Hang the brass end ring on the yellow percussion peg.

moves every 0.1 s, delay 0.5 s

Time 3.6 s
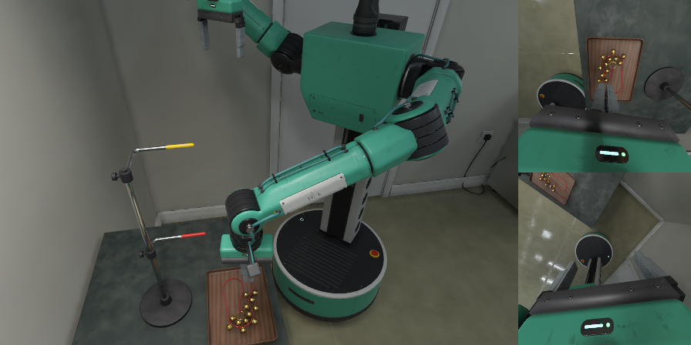C537 R477573470500600500418500558110e451533559 L492677364501600500400501496004e575589391

L500503500
L501501500
hold
hold
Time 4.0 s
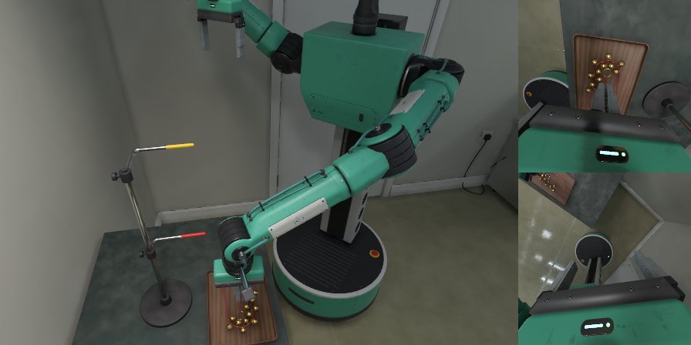C537 R476573470500600500418500558110e451533559 L488691362500600501401501490004e569602395

hold
hold
L502498501
L503497501
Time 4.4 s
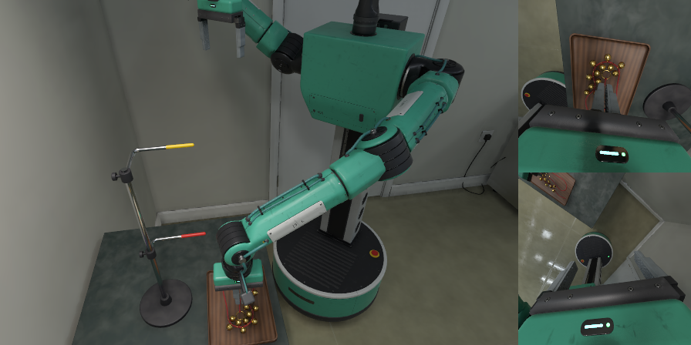C537 R476573470500600500418500558110e451533559 L488692362500600500401500490004e568603396

hold
hold
L502499501
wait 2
L501505501498500500500
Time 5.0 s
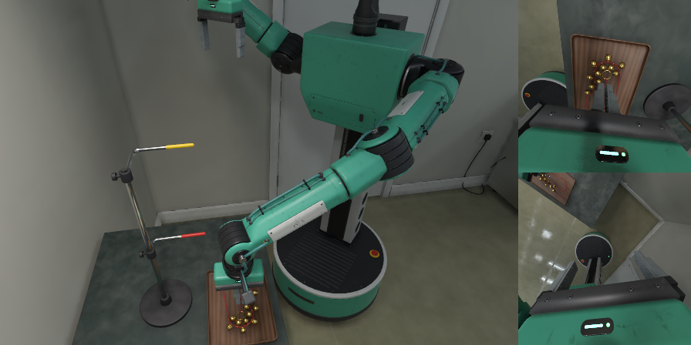C537 R477573470500600500418500558110e451533559 L488692362500600500401500490004e569602395

L500513501497500500500
L499522501496500500500e494523508
L499527500495500499500
L500524499496500500500
L501518500
L502510500
